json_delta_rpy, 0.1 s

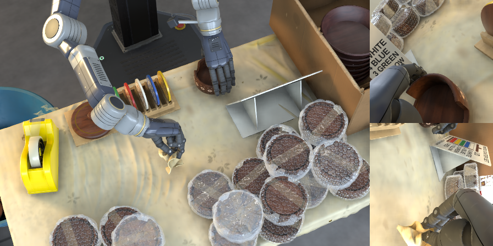R 717 -230 52, 56 7 -83, -12 99 0, 0, tips 14 43 124, 25 52 126, 7 53 128, -10 44 55, -22 42 51. L 523 -9 28, 0 0 -100, -98 19 0, 96, tips 15 25 116, 21 -119 116, 4 -119 117, -12 -120 113, -28 -115 94. Camera 1363 -508 1408, -46 22 -86, 46 89 -2

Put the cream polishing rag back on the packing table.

{"right": {"position": {"x": -7.9, "y": -1.1, "z": -7.8}}}
